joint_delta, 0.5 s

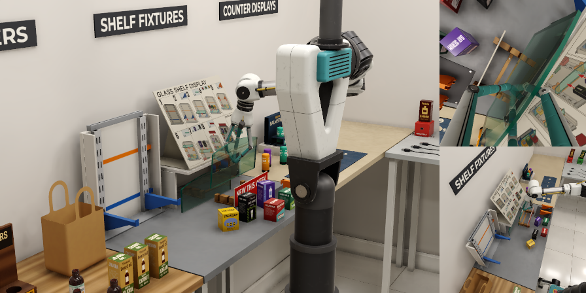R joints 46 64 -56 90 67 -70 19, 605 -501 144, 23 2 -97, 97 5 23, 0, tips 0 -11 198, 3 2 199, -4 2 199. Torso joints 493. Base. Camera -739 1393 837, 57 -77 -27, -80 -59 -1

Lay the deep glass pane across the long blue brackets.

R369613515807295629781555t500531486i461477473m538478475 B500500500
